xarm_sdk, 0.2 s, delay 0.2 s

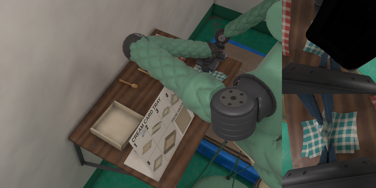R 553 -354 19, -14 40 -90, 94 34 0, 3. L 537 -282 64, 5 -16 -99, -94 -33 1, 9. Base. Camera -149 799 1534, 45 -39 -81, -66 -75 -1
right.set_servo_cartesian([553.0, -353.6, 19.0, 180.0, -25.3, 109.8])
right.set_gripper_position(24)
left.set_servo_cartesian([536.9, -282.4, 64.0, 179.5, -9.8, -70.4])
left.set_gripper_position(73)
base.move(0.0, 0.0, 0.0)

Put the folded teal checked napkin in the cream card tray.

right.set_servo_cartesian([557.0, -356.3, 38.0, 179.9, -21.0, 109.8])
right.set_gripper_position(34)
left.set_servo_cartesian([536.4, -282.2, 65.7, 179.7, -11.1, -70.4])
left.set_gripper_position(57)
base.move(0.0, -0.1, 0.0)
